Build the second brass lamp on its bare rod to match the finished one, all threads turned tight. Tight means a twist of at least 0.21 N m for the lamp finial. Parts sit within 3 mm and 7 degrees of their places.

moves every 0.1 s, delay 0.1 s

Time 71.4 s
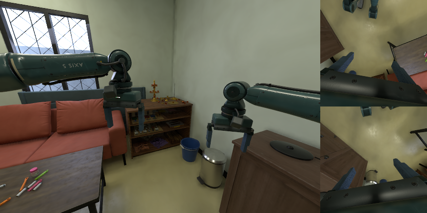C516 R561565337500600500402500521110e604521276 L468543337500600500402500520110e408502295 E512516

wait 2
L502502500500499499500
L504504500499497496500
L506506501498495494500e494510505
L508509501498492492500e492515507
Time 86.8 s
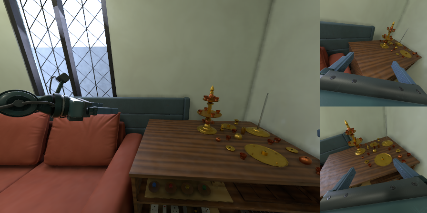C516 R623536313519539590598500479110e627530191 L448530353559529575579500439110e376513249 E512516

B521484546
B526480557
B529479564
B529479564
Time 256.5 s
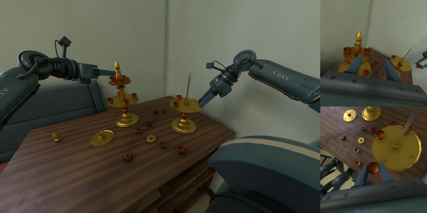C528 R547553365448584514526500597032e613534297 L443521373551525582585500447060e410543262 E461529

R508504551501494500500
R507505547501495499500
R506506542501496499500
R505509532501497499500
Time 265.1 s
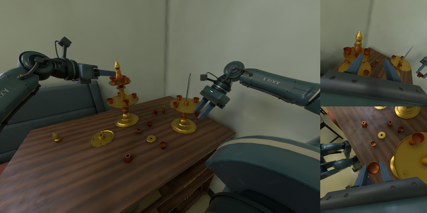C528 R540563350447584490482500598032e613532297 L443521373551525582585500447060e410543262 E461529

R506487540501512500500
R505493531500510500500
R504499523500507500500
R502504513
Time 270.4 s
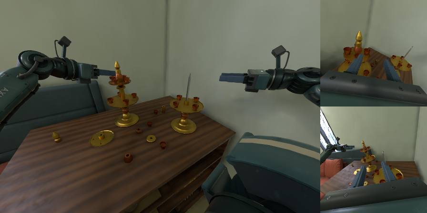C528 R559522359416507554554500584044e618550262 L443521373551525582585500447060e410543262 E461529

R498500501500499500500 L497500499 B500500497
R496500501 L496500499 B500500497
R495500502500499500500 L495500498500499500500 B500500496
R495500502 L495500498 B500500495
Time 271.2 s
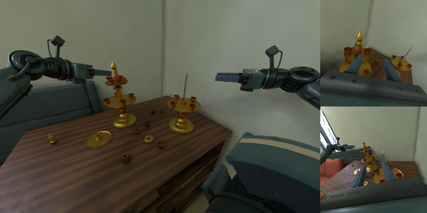C528 R556522360414507551551500586044e618549265 L439520371549524584586500450060e407544260 E461529

R492500503500498500500 L491500496500498500500 B500500492
R491500504500498500500 L490500496 B500500491
R490500503500498500500 L490500495500498500500 B500500490
R489500503500498500500 L489500495500498500500 B500500489
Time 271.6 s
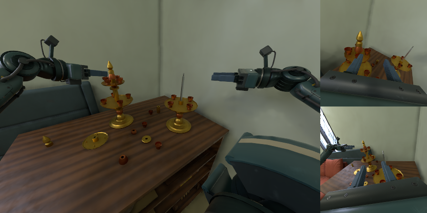C528 R552522362413507549549500587044e618549268 L435521369546524585588500452060e404544258 E461529

R489500504500498500500 L488500494500498500500 B500500489
R489500504500498500500 L488500494500498500500 B500500489
R488500504500497500500 L487500494500497500500 B500500488
R487500504500497500500 L486500493500497500500 B500500487
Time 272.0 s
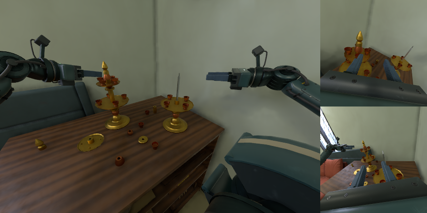C528 R547522363412507546546500589044e618548272 L430521367544524587589500455060e401545255 E461529

R486500504500497500500 L486500492500497500500 B500500486
R485500504500497500500 L485499492500497500500 B500500485
R485500504500497500500 L485500492500497500500 B500500485
R484500504500497500500 L484500491500497500500 B500500484
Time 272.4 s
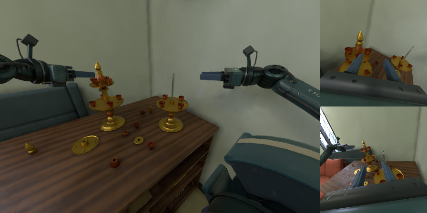C528 R541522365409507542542500591044e618547278 L424521364539524589591500459060e397546251 E461529

R483500504500497500500 L483500490500497500500 B500500484
R483500504500497500500 L483500490500497500500 B500500483
R482500504500497500500 L483500490500496500500 B500500483
R482500504500496500500 L483500489500496500500 B500500482
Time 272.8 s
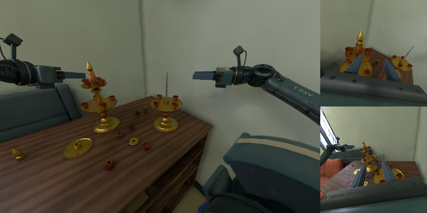C528 R534522367408507538538500593044e617546284 L417521359535524590593500464060e393547246 E461529

R481500503500496500500 L482500488500496500500 B500500481
R481500503500496500500 L482500488500496500500 B500500481
R480500503500496500500 L482499487500496500500 B500500481
R480500503500496500500 L481499486500496500500 B500500480
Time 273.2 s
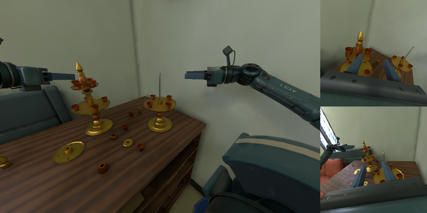C528 R526522368406507532532500595044e615545291 L410521354530524592595500470060e389548240 E461529

R479500503500496500500 L481500486499496500500 B500500480
R478500502501496500500 L481501486499496500500 B500500479
R477500502501496500500 L480500485500496500500 B500500478
R478500502500496500500 L481500484500496500500 B500500478
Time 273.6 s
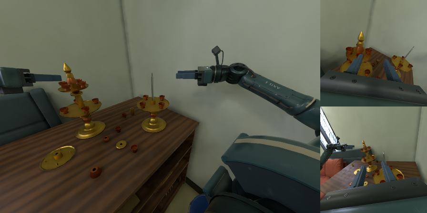C528 R516522369404507526526500597044e613543298 L401521348524525594597500476060e385549234 E461529

R477500501500495500500 L481500483500496500500 B500500478
R477500501500495500500 L481500483500496500500 B500500478
R476500501500496500500 L480500482500495500500 B500500478
R476500500500496500500 L480500481500495500500 B500500477
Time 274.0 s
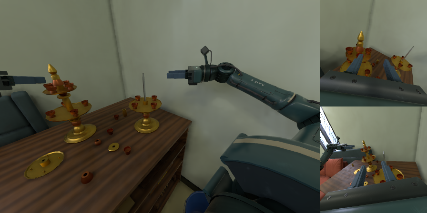C528 R507522370402507519519500598044e609542306 L393521341518524595598500482060e381550226 E461529

R476500499500495500500 L481500481500495500500 B500500476
R476500499500495500500 L481500481500495500500 B500500476
R475500499500495500500 L481500480500495501500 B500500476
R474500498500495500500 L481500479500495500500 B500500476
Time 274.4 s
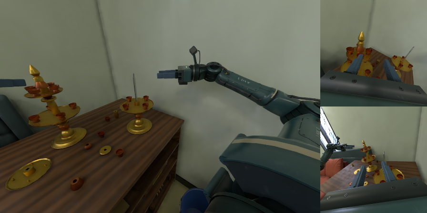C528 R496522369401507512512500599044e604542314 L385521332510524596599500489060e378551218 E461529

R474500498500495500500 L481499478500495500500 B500500475
R474500498500495500500 L481500478500495500500 B500500475
R474500497500495500500 L482500478500495500500 B500500475
R474500496500495500500 L482500477500495500500 B500500475
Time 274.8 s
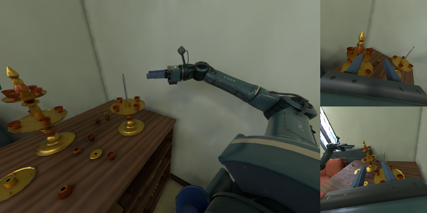C528 R485522368400507504504500600044e597541323 L377521323503524597600500497060e376551209 E461529

R475500496500495500500 L482500476499495500500 B500500475
R474500495500495500500 L483500476499495500500 B500500474
R473500495500495500500 L484500476500495500500 B500500474
R474500494500495500500e481496513 L484500476500495500500 B500500474
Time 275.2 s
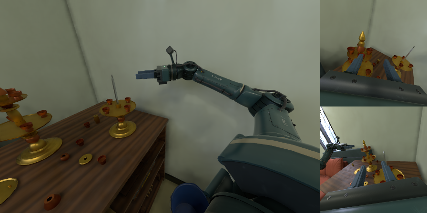C528 R474522366400507497497500600044e589541330 L370521313496525597600500505060e375551199 E461529

R474500493500495500500 L483500474500495500500 B500500474
R474499493500495501500 L484500474500495500500 B500500474
R474501493500495500500 L485499474500495500500 B500500474
R474500492500495500500 L486500474500495500500 B500500474
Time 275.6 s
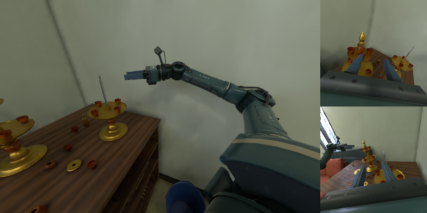C528 R462523364401507489489500599044e581541336 L363521302488524596599500512060e376551188 E461529

R474500491500495500500 L486500473500494500500 B500500474
R474500491500495500500 L486500473500494500500 B500500474
R475500491500495500500 L487500473500495500500 B500500474
R475500490500495500500 L488500472500495500500 B500500474
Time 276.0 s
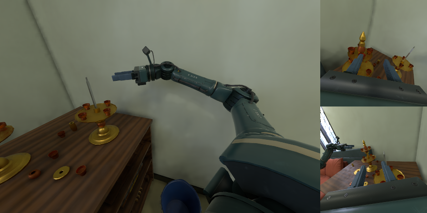C528 R451523360402507482481500598044e571540341 L357521290480524595598500520060e377550177 E461529

R476500489500495500500 L489500472500495500500 B500500474
R476500488500495500500e478498507 L489499473500495500500 B500500474
R476500489500495500500e478496506 L489500473499495500500 B500500475
R476500488500495500500 L490500473500495500500 B500500475
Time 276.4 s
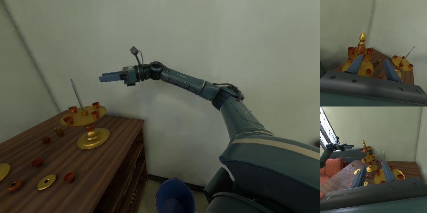C528 R442523356403507475475500597044e563540343 L353521280474524594596500527060e381548167 E461529

R477500488500495500500 L491500473500495500500 B500500475
R477500488500495500500 L492499473500495500500 B500500475
R478500488500495500500 L492500473500495500500 B500500475
R478500487500495500500 L493500473500495501500 B500500476
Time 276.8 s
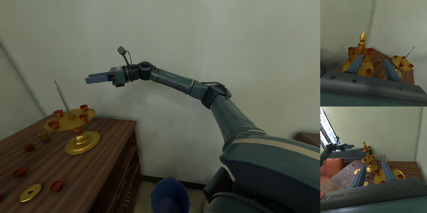C528 R431523350406507467467500594044e552539346 L349521267466524591594500535060e387543154 E461529

R478500486500495500500 L493500473499495501500 B500500476
R479500486500495500500 L494499474499495500500 B500500476
R480500487500495500500 L495500474500496500500 B500500476
R481500487500496500500 L495500474500496500500 B500500477
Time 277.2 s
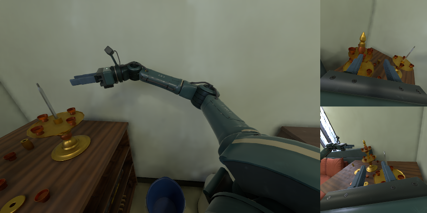C528 R422523344409507460459500591044e542539347 L346521255460525588591500542060e396536144 E461529

R480500485500496500500 L495499473500495500500 B500500477
R481500486500496500500 L496499475500495500500 B500500477
R482500486500495500500 L497500475500495500500 B500500478
R482500486500495501500e480498497 L497500475500496500500 B500500478
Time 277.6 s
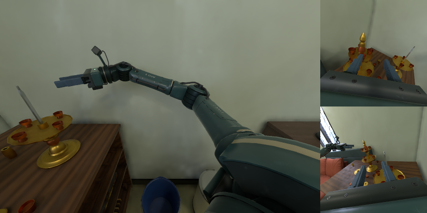C528 R414523338412507454454500589044e532539346 L344521244453524585588500548060e405531136 E461529

R482500485500496500500 L497500475499496500500e521492487 B500500479
R483500486500496500500 L497500476499496500500e519493489 B500500479
R485500486500496500500 L498500477500496500500 B500500479
R485500486500496500500 L499500477500496500500 B500500480
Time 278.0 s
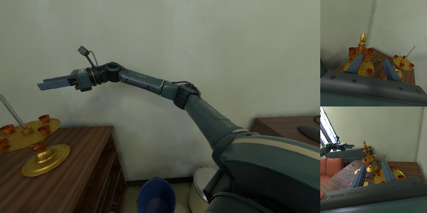C528 R406523332415507448448500585044e524539345 L343521234448525582585500553060e413528131 E461529

R485500485500496500500 L499500477500496500500 B500500480
R486500486500496500500 L499499478500496500500 B500500481
R486500487500496500500 L499499479500496500500 B500500481
R486500486500496500500 L500500479499496500500 B500500482
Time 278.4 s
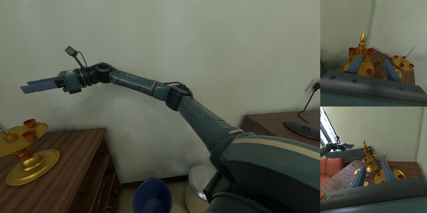C528 R401523327418507443443500582044e517539343 L343521225444524579582500558060e420528128 E461529

R487500486500497500500 L501500480499496500500 B500500483
R489500487500497500500 L501500481500497500500 B500500483
R489500488500497500500 L501500481500497500500 B500500483
R489500488500497500500 L500500481500497500500 B500500484
